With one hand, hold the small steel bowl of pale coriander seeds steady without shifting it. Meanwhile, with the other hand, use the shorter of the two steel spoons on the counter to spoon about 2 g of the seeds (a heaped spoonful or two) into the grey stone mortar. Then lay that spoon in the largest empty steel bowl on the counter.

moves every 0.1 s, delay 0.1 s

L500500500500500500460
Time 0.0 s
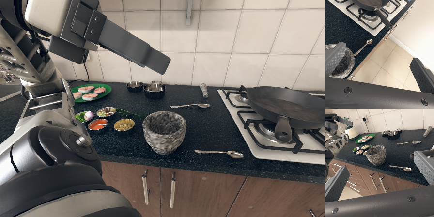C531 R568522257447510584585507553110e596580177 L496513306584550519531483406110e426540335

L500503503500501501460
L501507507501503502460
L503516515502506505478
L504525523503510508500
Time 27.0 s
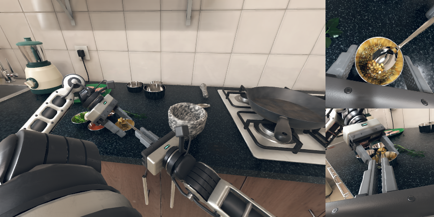C531 R482569332429495570571500571008e569573240 L468580350568573495493500400073e407575294

R506493497505500505500
R504496498503500503500
hold
hold
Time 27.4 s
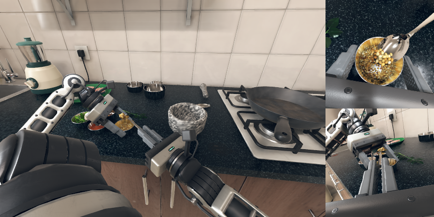C531 R484566331430487570571500571008e570577238 L468580350568573495493500400073e407575294

hold
hold
hold
R500498500501500501500
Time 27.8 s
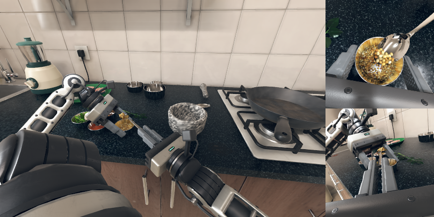C531 R484566331430487570571500571008e570577238 L468580350568573495493500400073e407575294

R501496500502500502500
R502493499504501504500
R504491499505502505500
R507489498506503506500e496511494
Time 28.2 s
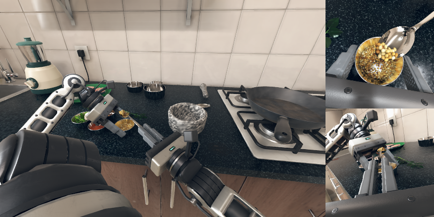C531 R485564331431481570571500570008e569578237 L468580350568573495493500400073e407575294

R511487497506504506500
R520490496504507504500
R529493493502509502500
R534495492501511500500
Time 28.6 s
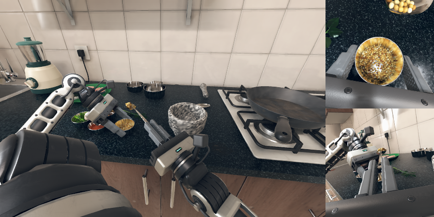C531 R491559329439472574577500564008e568584233 L468580350568573495493500400073e407574294

R535495493500511500500
R534496494499511500500
R534496494499511499500
R533496494498511499500
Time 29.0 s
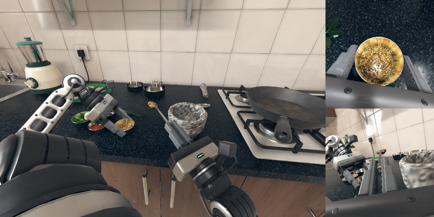C531 R506557326451473583586500551008e566594221 L468580350568573495493500400073e407574294

R533495494496511499500e481517482
R533495495495511498500e475516485
R532496495495511496500e477512490
R528498496496509491500e494504495
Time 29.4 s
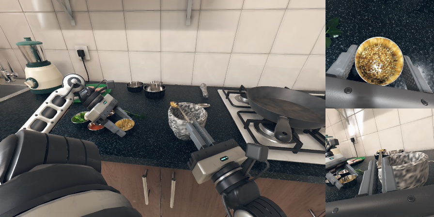C531 R520555324465480591593500536008e558601213 L468580350568573495493500400073e407574294

R523499498497506485500e513496500
R515500500499502479500
R507502500501499474500
R502503501502496473500
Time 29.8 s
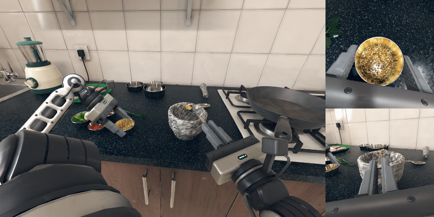C531 R529555323467492594591472530008e566598213 L468580350568573495493500400073e407574294

R501502501503495473500
R503501502503494471500
R503500502504493469500
R503498502504492469500
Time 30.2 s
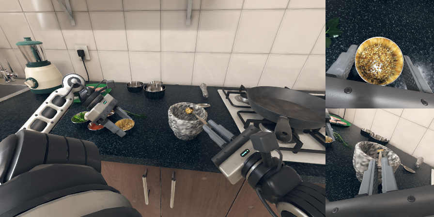C531 R530556323459503591572440534008e580588215 L468580350568573495493500400073e407574294

R503497502504491469500
R502496501504491469500
R501497502504491469500e524440509
R500497502504491469500
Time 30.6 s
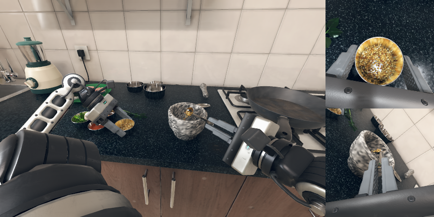C531 R531555324452518586532413536008e595566219 L468580350568573495493500400073e407574294

R499496502504491469500
R498496501504491469500
R497496501504491470500
R498498501503494477500
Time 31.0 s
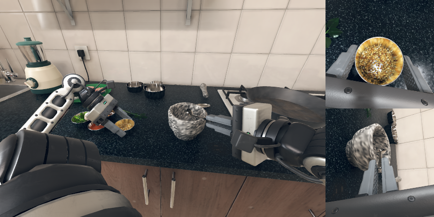C531 R530553325453535581485406532008e600542223 L468580350568573495493500400073e407574294

R499499501502496485500
R499500500501498493500
R500498499
R500493497
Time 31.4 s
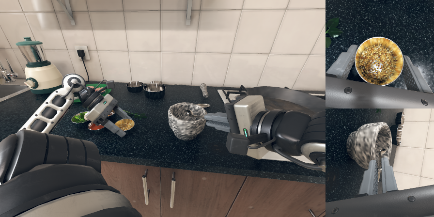C531 R530553325457542580465410528008e599532225 L468580350568573495493500400073e407575294

R500486496
R496479495497501503500e500485498
R490476494494504507500e497483502
R481481498490506513500e492488510
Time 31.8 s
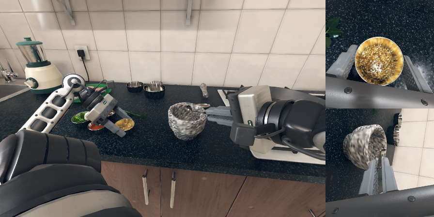C531 R529546323456543579469410531008e599529224 L468580350568573495493500400073e407575294

R475489502487508517500
R473493504486509518500
R473493504486510518500
R473493505486510519500
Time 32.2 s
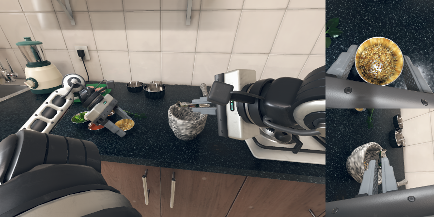C531 R517541324455547576499415553008e593525233 L468580350568573495493500400073e407574294

R474494505486509519500
R475495505485509519500e483494516
R475495505485509519500e483493515
R475495506486509518500e483497515
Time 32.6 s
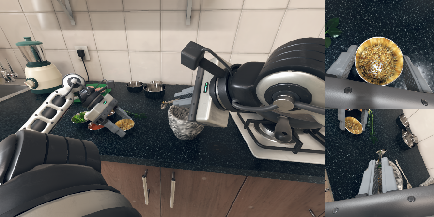C531 R506538326451551571529433568008e586523240 L468580350568573495493500400073e407574294

R476496506486509518500e483502515
R477501506486509518500e483504514
R478507505486509519500
R478516505485509519500
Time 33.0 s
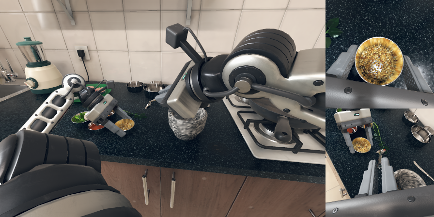C531 R496539329447552567554460574008e579525246 L468580350568573495493500400073e407574294

R478524505485510518500
R478531505486509517500
R481534505488508516500
R485531506491506512500
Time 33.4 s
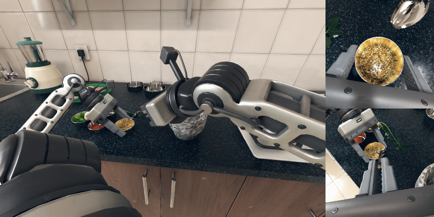C531 R487551331442551564570491571008e573535250 L468580350568573495493500400073e407574294

R488526507495504507500
R492522507498502503500
R494518507499501501500
R496514508501501502500
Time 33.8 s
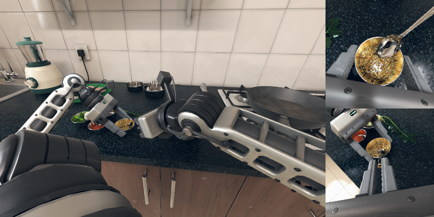C531 R483561334441550563573500568008e569541252 L468580350568573495493500400073e407574294

R495512508503502503500
R496512505506502505500
R496511503509502508500
R497513500512502510500
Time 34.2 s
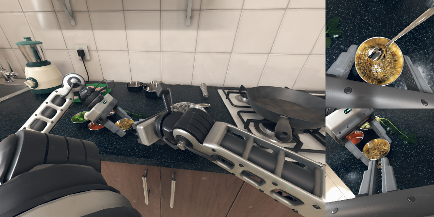C531 R481566337439540569575500566008e568550251 L468580350568573495493500400073e407574294

R497514497513502511500
R499513496513502511500
R502511496513501511500
R502505497511500509500
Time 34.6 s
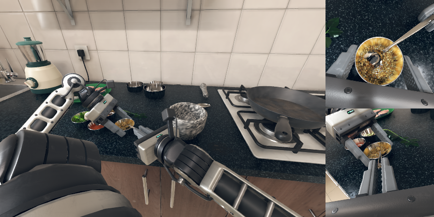C531 R480571335436516576576500564008e567571243 L468580350568573495493500400073e407574294

R502500498508499506500
R502496498506499505500e497513492
R503495496506499505500e497514490
R503493495506499506500
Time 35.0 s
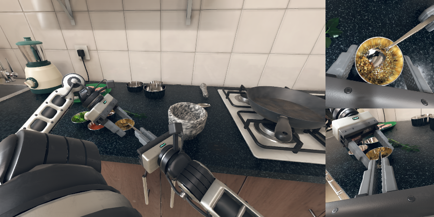C531 R481571334435504576576500565008e565577240 L468580350568573495493500400073e407574294

R504492494506500506500
R504491493507500506500
R504491493507500505500
R503494495505500504500
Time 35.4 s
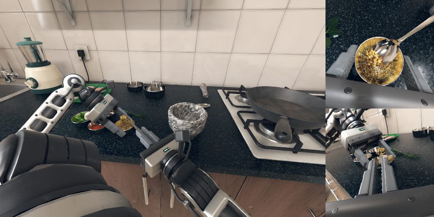C531 R483568331435491575575500566008e564583236 L468580350568573495493500400073e407574294

R501496496503500503500
R500498498
hold
hold
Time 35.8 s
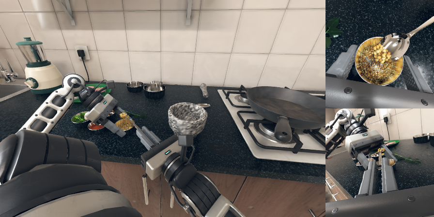C531 R483566330435486575576500566008e564585234 L468580350568573495493500400073e407574294

hold
hold
hold
R500498500501500501500
R501496500502500502500
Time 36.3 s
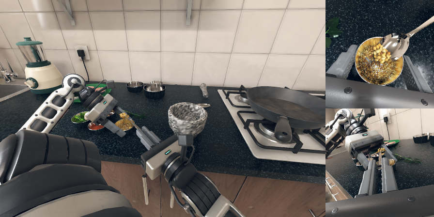C531 R483566330435486575576500566008e564585234 L468580350568573495493500400073e407574294

R502493499503501503500
R504490499505502504500
R506488498506503505500
R510488498506504505500
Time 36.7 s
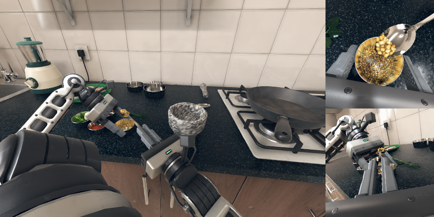C531 R484563330437480575576500565008e562587232 L468580350568573495493500400073e407574294

R521489496505506503500
R531492495502508501500
R535495494500509501500e498517477
R535496494500509500500e494518476
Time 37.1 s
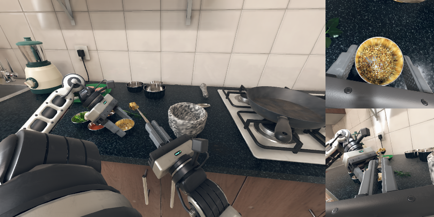C531 R493559328445472578582500558008e561592227 L468580350568573495493500400073e407574294

R535497493499509499500e494515478
R535496494499509499500e492514480
R535495495498510499500e487514482
R534495495496510499500e485512485
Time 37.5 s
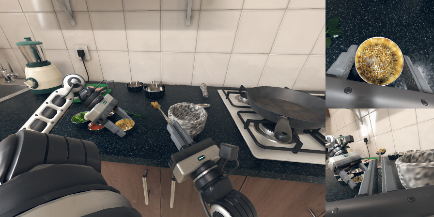C531 R508557325455474585589500546008e559599217 L468580350568573495493500400073e407574294

R534496495495510498500e487509488
R533496495495509496500e491505492
R529497497496507491500e505499497
R522499498497505484500e520493501
